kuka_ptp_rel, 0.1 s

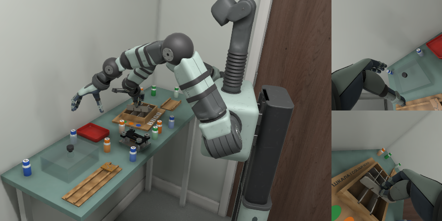R joints 122 -12 -23 97 23 -33 86, 472 -416 91, -5 -13 -99, -20 -97 14, 0, tips 12 32 105, 20 42 105, 6 44 105, -8 36 47. L joints 151 -6 33 93 30 -21 8, 561 29 271, 0 0 -100, -100 0 0, 81, tips 13 10 103, 18 -89 104, 3 -89 105, -11 -90 102. Torso joints 749. Base. Camera 157 1059 825, 10 -89 -45, -99 -15 8

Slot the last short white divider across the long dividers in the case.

R: PTP_REL {A1 -0.07, A2 1.24, A3 0.21, A4 -1.07, A5 -0.12, A6 -1.41, A7 0.77}
